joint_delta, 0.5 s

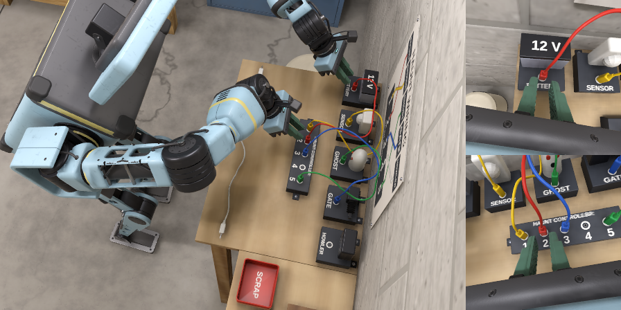R joints 147 2 -117 94 73 -64 96, 588 43 79, 63 1 -78, 4 -100 2, 19. L joints 140 43 -115 92 74 -50 50, 689 248 78, 62 -8 -78, -15 -99 -2, 19. Torso joints 345. Base. Camera 599 -683 1412, -11 42 -90, 97 23 -2

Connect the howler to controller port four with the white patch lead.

R536547554489669438190500 L560478518474663352249500 T501 B500500500
